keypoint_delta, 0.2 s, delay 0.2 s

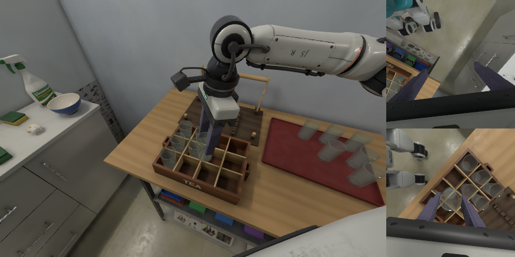R 37 336 274, -9 100 -2, -22 0 98, 54. L -394 199 77, 0 100 0, -96 0 -30, 128. Base. Head -17 46. Camera 521, 0 72 70, 100 0 0

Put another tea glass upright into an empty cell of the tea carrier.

R446501502510499504489499487 L500500500500500500500500500 B500500500 E501500
